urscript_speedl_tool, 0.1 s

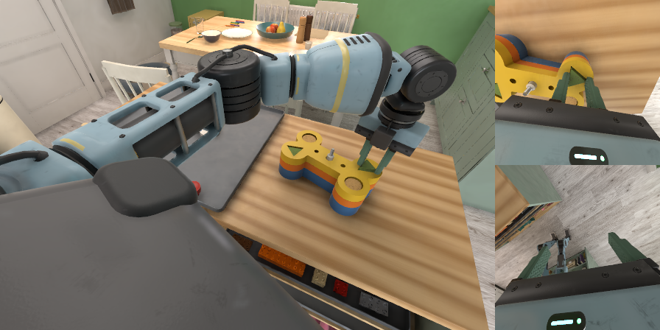R 455 236 -139, 0 100 1, 70 0 -72, 110. L 282 371 363, 0 100 -1, 72 -1 -70, 30. Base. Head 46 46. Camera 466, 0 72 70, 100 0 0

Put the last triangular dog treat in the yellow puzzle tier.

speedl(in_tool([0.000, 0.000, 0.000, 0.00, 0.00, 0.00]), a=5) # right
rq_move(0) # right
speedl(in_tool([0.000, 0.000, 0.000, 0.00, 0.00, 0.00]), a=5) # left
rq_move(160) # left
set_base([0.000, 0.000, 0.00])
set_head([0.00, 0.00])
